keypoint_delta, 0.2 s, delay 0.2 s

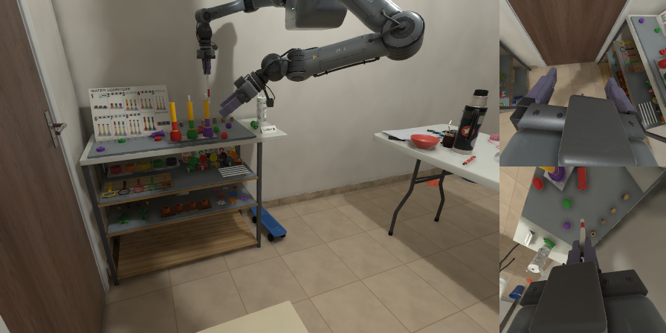R -248 154 1681, 0 100 0, -93 0 36, 10. L -86 202 925, -78 62 -5, -6 0 100, 94. Base. Camera 1326, 0 41 91, 100 0 0

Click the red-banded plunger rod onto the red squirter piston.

R446464424492501504510501497 L500500500 B500500500
